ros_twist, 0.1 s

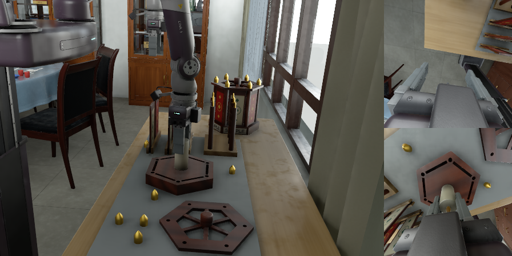R 420 -21 103, -1 -1 -100, -25 -97 1, 37. L 256 489 294, 0 0 -100, 0 -100 0, 94. Base. Camera 497 -927 471, -5 94 -32, 100 7 4

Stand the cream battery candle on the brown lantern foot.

right_twist: {linear: {x: -0.007, y: -0.002, z: -0.024}, angular: {x: 0.00, y: 0.00, z: 0.00}}
right_gripper: {position: 0.027}
left_twist: {linear: {x: 0.000, y: 0.000, z: 0.000}, angular: {x: 0.00, y: 0.00, z: 0.00}}
left_gripper: {position: 0.094}
cmd_vel: {linear: {x: 0.000, y: 0.000}, angular: {z: 0.00}}
